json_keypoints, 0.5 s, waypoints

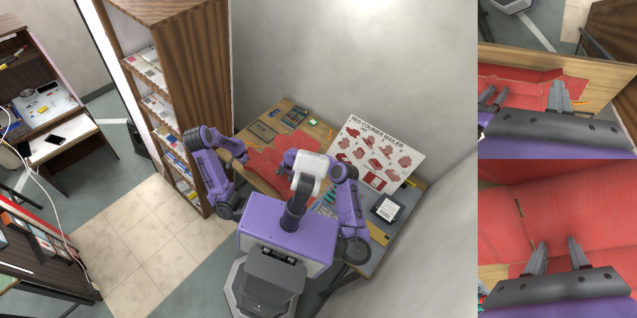R 495 69 155, 0 0 -100, 40 92 0, 41. L 438 319 249, 25 -12 -96, 44 90 0, 0. Base. Camera -334 40 1442, 54 21 -82, 37 -93 0
{"right": {"points": [494.3, 69.0, 274.8, 482.6, 40.7, 154.8, 507.2, 97.0, 154.8]}, "left": {"points": [407.9, 333.0, 364.5, 442.7, 327.8, 249.3, 434.0, 309.8, 249.2]}, "base": [0.0, 0.0, 0.000]}

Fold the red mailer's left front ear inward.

{"right": {"points": [492.7, 68.3, 264.8, 480.8, 40.3, 144.7, 505.1, 97.1, 144.9]}, "left": {"points": [411.5, 335.7, 363.1, 444.6, 333.4, 247.3, 436.5, 314.6, 247.2]}, "base": [0.0, 0.0, -0.001]}
